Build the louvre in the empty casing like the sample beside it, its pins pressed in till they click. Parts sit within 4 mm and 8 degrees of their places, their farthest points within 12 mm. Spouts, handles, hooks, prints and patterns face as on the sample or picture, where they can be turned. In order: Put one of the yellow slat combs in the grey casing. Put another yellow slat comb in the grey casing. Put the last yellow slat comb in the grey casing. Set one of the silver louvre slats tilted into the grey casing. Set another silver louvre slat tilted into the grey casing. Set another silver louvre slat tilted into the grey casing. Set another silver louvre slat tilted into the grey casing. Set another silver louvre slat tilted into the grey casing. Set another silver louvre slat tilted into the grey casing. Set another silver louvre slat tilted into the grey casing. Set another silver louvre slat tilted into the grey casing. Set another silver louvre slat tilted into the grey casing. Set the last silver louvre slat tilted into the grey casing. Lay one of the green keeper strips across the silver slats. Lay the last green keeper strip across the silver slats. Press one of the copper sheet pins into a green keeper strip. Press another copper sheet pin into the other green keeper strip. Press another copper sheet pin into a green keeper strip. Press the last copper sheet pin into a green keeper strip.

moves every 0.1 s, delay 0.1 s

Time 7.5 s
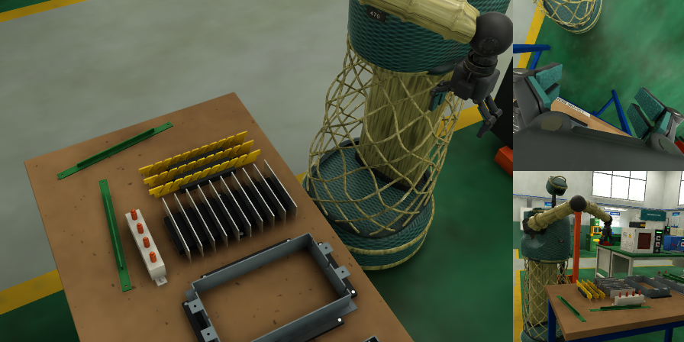C550 R621726479500600500571500429112e515647532

hold
B504500505
B515500519
R500501499 B529501537
R499502496 B540502552
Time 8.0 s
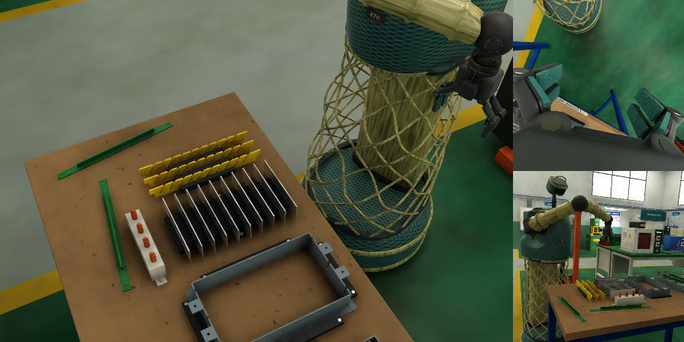C550 R624725477500600499573499432112e515647527

B547503560
R502500499 B548503560
B544502555
B535501543
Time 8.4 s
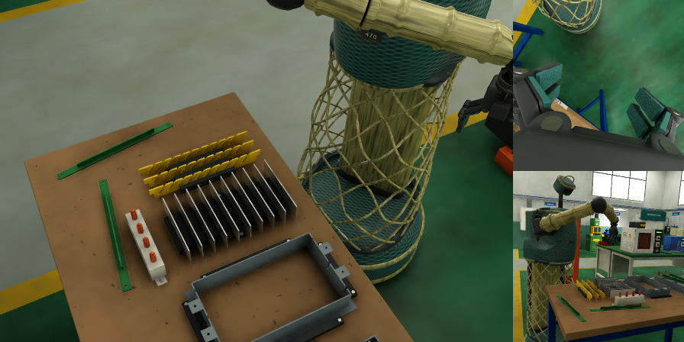C550 R636726463500600500584500446112e519647495

B523501528
R499499503
R499499503
hold
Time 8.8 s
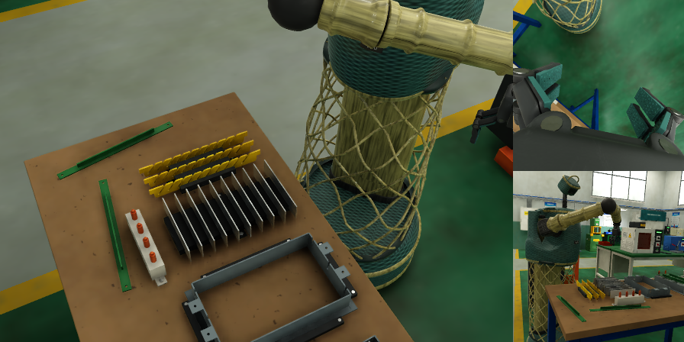C550 R640726458500600500588500452112e523647479

hold
hold
hold
hold
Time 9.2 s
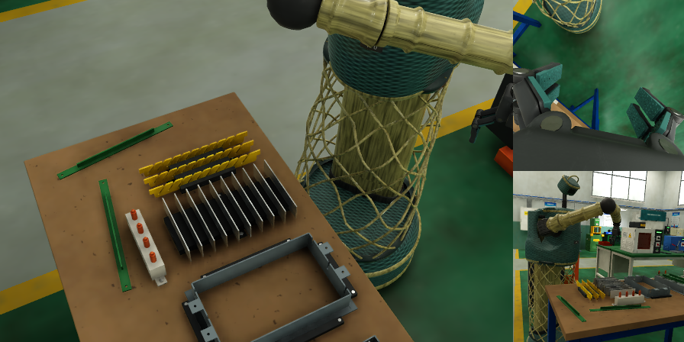C550 R640726458500600500588500452112e523647479

hold
hold
R490502502500501500497
R479504505500502500492
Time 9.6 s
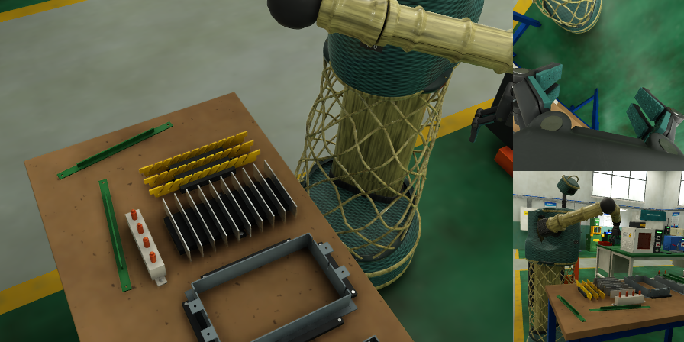C550 R640726458500600500588500452112e523647479

R467506507500503500500
R459509507500504500494
R454511508500505500500
R450511510500505500495
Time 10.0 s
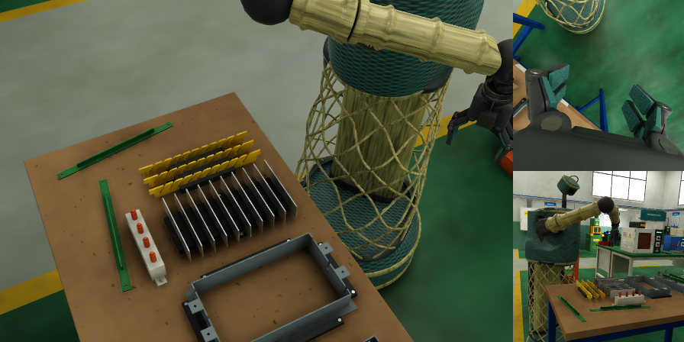C550 R625729461500600499585499447098e510647482

R448510511500505500500
R448511510500506500494
R449511510500506500500
R449511510501505500494
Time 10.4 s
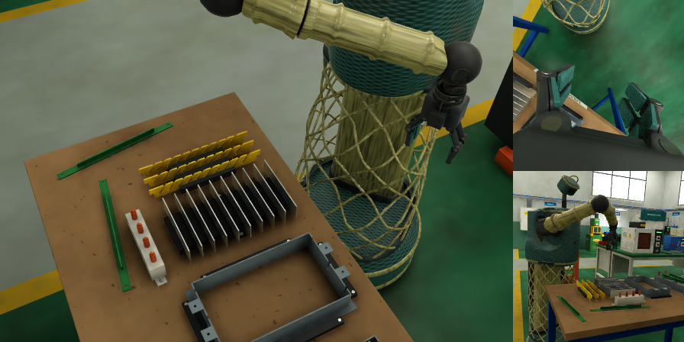C550 R602734466501600499580498440086e489648490

R449510510501505500500
R448511510500505500495
R449511510500505500500
R449511510500506501494
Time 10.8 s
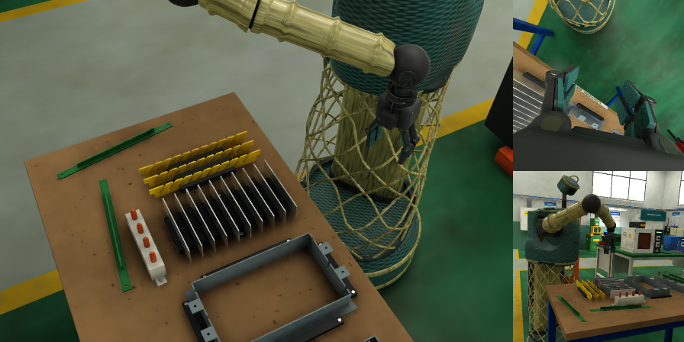C550 R579739470502600498575497434073e469650503

R449511510500506501500
R449511510500505500495e460511538
R449511510500505500500e461513540
R449511510500505501494e464512541
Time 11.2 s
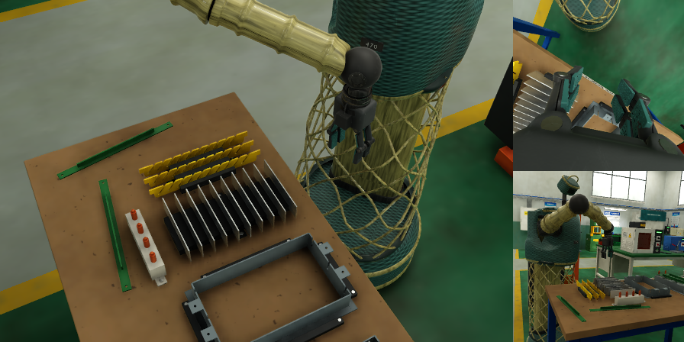C550 R557744474502600498569497428061e450654519

R449511511500506501500
R450511510500506500494
R449511510500505500500
R449511509500505501495
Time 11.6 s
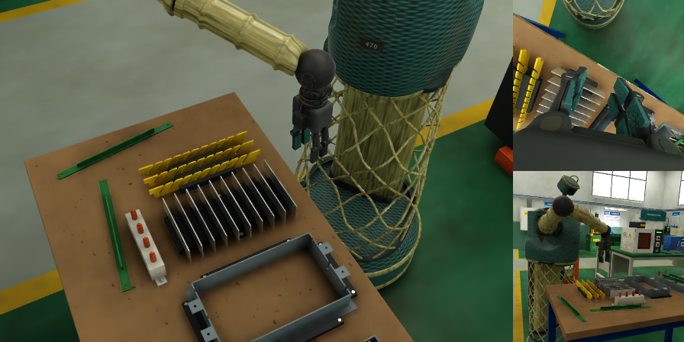C550 R534749479503600497563496423048e435659539

R450511509500505501500e476514547
R450511510500506501494e478517548
R449511510500506500500
R449511510500505500494
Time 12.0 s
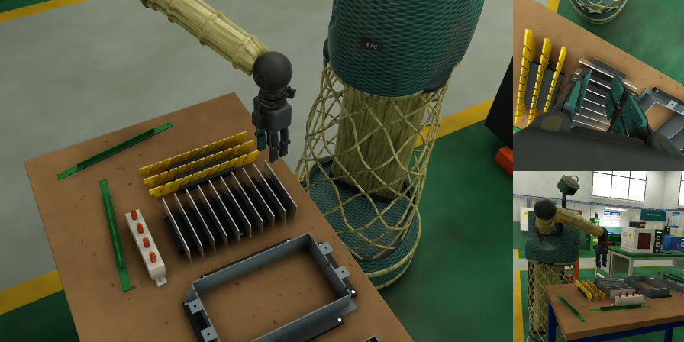C550 R511754483502600497556496418036e424665560

R449511509500505501500
R450511509500505501495
R450512509500505500500e491517544
R451515510500505500496
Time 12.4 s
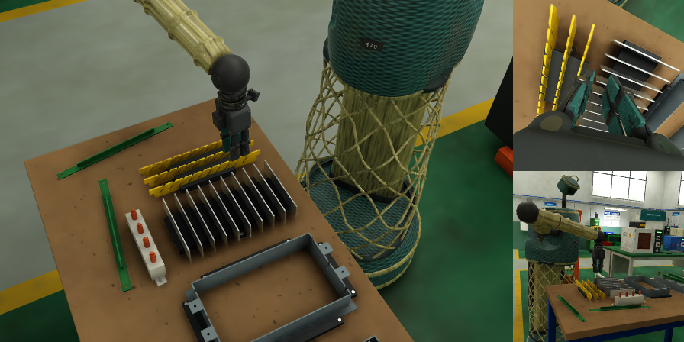C550 R488759488503600497550496414024e418671581

R458522508500505501500
R468526506500504501500
R482525503
R494519501
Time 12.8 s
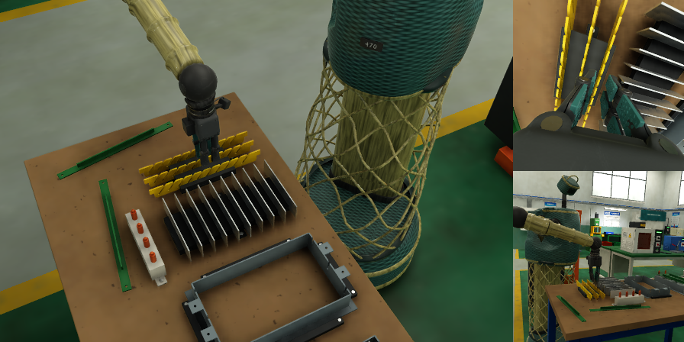C550 R471769491503600496544496410020e416678595

R499509500
hold
hold
hold
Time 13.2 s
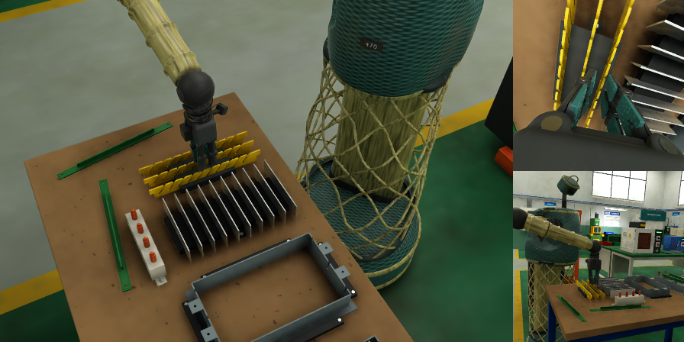C550 R470773491502600496544496410020e416679596

R501500500
hold
hold
R502500499
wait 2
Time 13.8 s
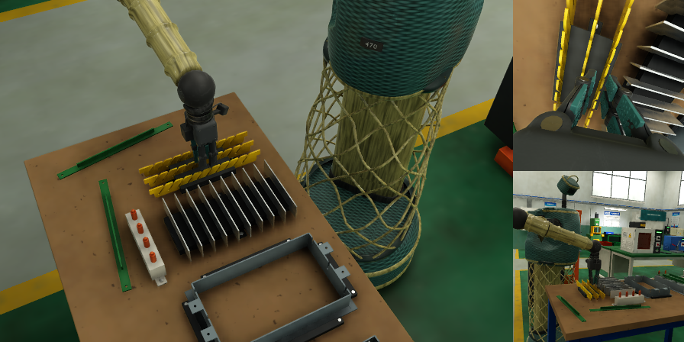C550 R471773491502600496544496410020e416679595

hold
R500505497499501500500
R500511494
R500514495499501500500
